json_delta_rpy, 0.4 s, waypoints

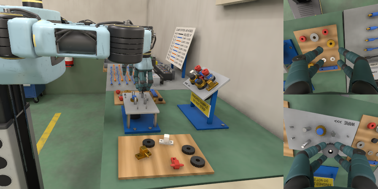R 446 32 135, 0 0 -100, -17 99 0, 18, tips 19 -18 129, 19 17 130, -19 17 130, -19 -17 130. L 406 313 137, 0 0 -100, 16 99 0, 36, tips 19 26 131, 19 -26 131, -19 -26 131, -19 26 131. Base. Camera 308 -759 392, 16 93 -34, 99 -16 3

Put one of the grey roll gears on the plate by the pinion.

{"right": {"position": {"x": 0.5, "y": 0.3, "z": -10.2}, "rotation": {"roll": 0.0, "pitch": -0.1, "yaw": 0.0}, "grip": 0.03, "thumb": {"thumb_x": -0.4, "thumb_y": 5.5, "thumb_z": -2.4}, "index": {"index_x": 0.0, "index_y": -10.6, "index_z": -3.9}, "middle": {"middle_x": 0.0, "middle_y": -11.4, "middle_z": -3.9}, "ring": {"ring_x": 0.0, "ring_y": 12.2, "ring_z": -4.2}}, "left": {"position": {"x": -0.1, "y": -0.2, "z": 0.1}, "rotation": {"roll": 0.1, "pitch": 0.0, "yaw": 0.0}, "thumb": {"thumb_x": 0.0, "thumb_y": -0.6, "thumb_z": 0.1}, "index": {"index_x": 0.0, "index_y": 0.3, "index_z": 0.3}, "middle": {"middle_x": 0.0, "middle_y": 0.4, "middle_z": 0.3}, "ring": {"ring_x": 0.0, "ring_y": 0.1, "ring_z": 0.2}}, "base": {"forward": -0.2, "left": -0.1, "turn_left": 0.0}}
